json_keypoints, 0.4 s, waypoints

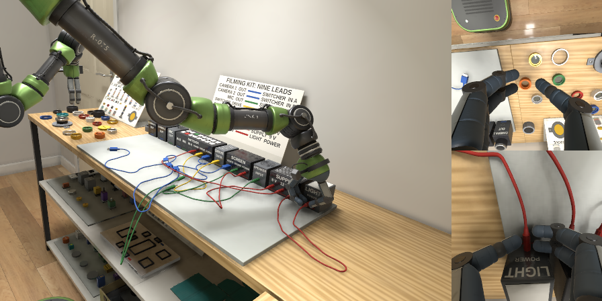R 632 -581 30, 2 0 -100, -3 100 0, 13, tips 0 -15 128, 12 15 131, -12 15 131. L 372 369 176, 0 1 -100, 18 98 1, 24, tips 0 21 146, 12 -19 147, -12 -20 147. Base. Camera -102 -966 447, 68 66 -33, 71 -70 7
{"right": {"points": [629.1, -580.9, 150.3, 632.4, -597.7, 30.3, 631.3, -564.4, 30.3], "thumb": [0.0, -15.1, 127.6], "index": [11.5, 15.4, 130.8], "middle": [-11.5, 15.1, 130.7]}, "left": {"points": [371.6, 368.7, 296.1, 375.9, 391.0, 176.2, 368.1, 347.6, 176.0], "thumb": [0.0, 21.4, 145.6], "index": [11.5, -19.4, 146.7], "middle": [-11.5, -20.1, 146.7]}, "base": [0.0, 0.0, 0.000]}

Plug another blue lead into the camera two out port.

{"right": {"points": [624.4, -581.7, 159.4, 628.0, -605.6, 39.5, 626.9, -558.4, 39.4], "thumb": [0.0, -23.3, 129.8], "index": [11.5, 21.9, 130.8], "middle": [-11.5, 21.9, 130.8]}, "left": {"points": [371.5, 368.8, 295.7, 375.9, 391.2, 175.8, 368.0, 347.5, 175.6], "thumb": [0.0, 21.2, 145.6], "index": [11.5, -19.3, 146.1], "middle": [-11.5, -20.3, 146.9]}, "base": [0.1, 0.0, 0.000]}
